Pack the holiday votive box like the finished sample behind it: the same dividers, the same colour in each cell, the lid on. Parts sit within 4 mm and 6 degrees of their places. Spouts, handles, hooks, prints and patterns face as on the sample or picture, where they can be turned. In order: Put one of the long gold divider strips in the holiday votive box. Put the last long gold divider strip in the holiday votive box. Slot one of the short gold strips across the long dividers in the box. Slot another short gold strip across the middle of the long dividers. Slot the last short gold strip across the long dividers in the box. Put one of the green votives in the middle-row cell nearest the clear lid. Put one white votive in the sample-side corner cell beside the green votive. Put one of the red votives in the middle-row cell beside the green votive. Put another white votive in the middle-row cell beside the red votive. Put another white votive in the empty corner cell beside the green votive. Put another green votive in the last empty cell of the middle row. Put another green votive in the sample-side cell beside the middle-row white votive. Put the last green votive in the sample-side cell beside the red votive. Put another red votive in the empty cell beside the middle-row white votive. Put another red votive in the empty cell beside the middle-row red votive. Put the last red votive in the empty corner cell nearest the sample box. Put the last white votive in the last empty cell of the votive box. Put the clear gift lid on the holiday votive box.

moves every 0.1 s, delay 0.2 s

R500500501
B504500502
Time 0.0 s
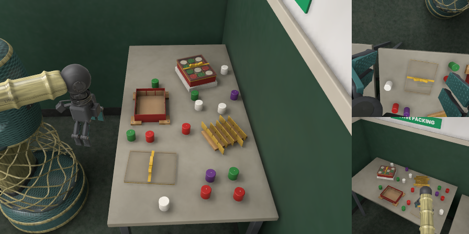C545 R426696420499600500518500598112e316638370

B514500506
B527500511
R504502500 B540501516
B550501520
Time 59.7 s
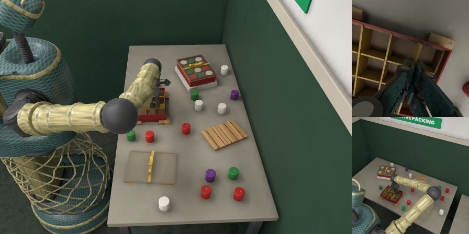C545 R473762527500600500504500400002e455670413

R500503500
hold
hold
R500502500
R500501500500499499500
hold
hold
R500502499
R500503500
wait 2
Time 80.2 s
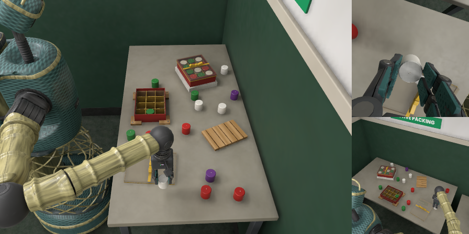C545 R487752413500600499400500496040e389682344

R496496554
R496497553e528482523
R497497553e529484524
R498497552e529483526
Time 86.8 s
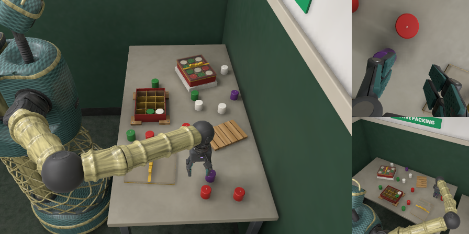C545 R524759424500600501400500496063e421676365

R512500475
R506499488
hold
hold
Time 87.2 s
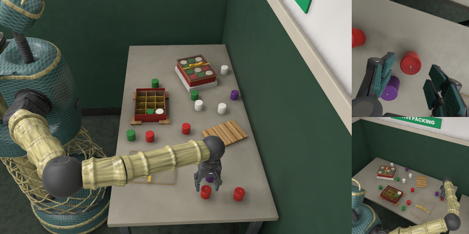C545 R532760407500600501400500496063e421680363

hold
hold
hold
R500499502500501500500
hold
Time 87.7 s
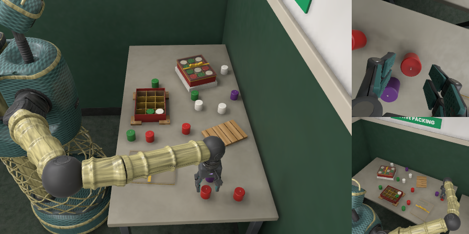C545 R532760406500600500400500496063e421680363

hold
hold
R499507501
R499514502
R499516501
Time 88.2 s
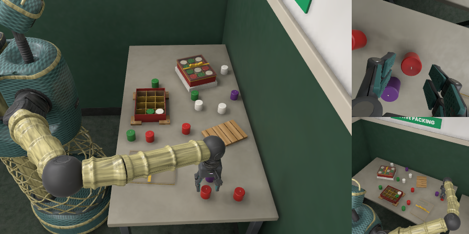C545 R532760407500600500400500497063e421679363

R500512501
R500506501
hold
hold
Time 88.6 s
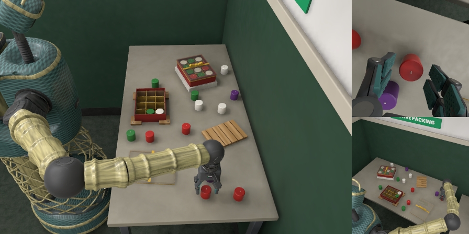C545 R532766407500600500400500497063e422681363

R499499500500500500468
hold
hold
hold
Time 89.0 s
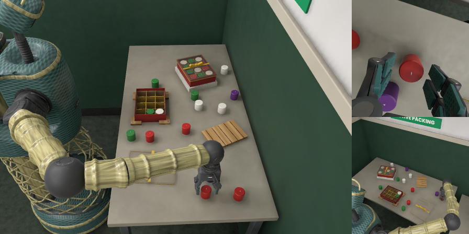C545 R532767407500600500400500497055e422681363

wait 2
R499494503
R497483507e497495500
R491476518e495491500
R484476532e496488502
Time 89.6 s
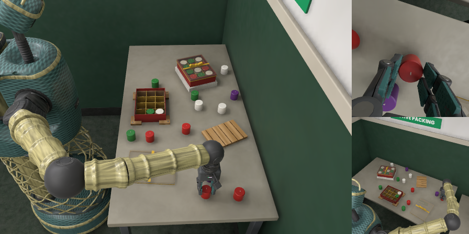C545 R531766407500600500400500497041e422681363

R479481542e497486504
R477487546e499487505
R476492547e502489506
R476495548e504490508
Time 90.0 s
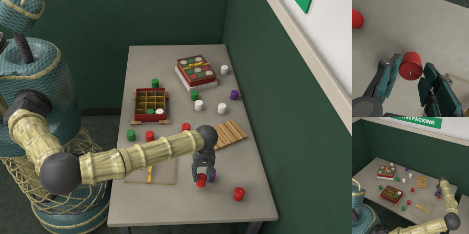C545 R525757419500600500400500497042e420676364

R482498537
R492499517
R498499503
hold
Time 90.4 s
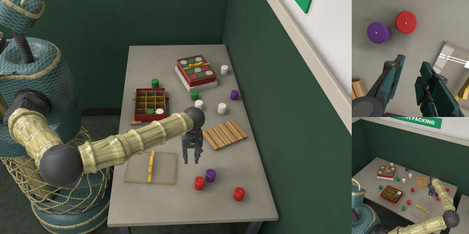C545 R516754438500600500400500497031e421671367

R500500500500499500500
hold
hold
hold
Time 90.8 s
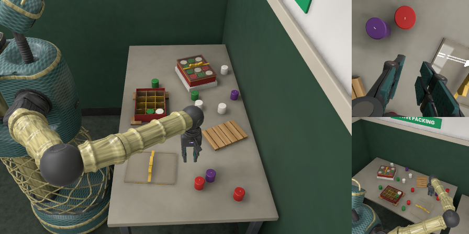C545 R515754439500600500400500497031e421671367

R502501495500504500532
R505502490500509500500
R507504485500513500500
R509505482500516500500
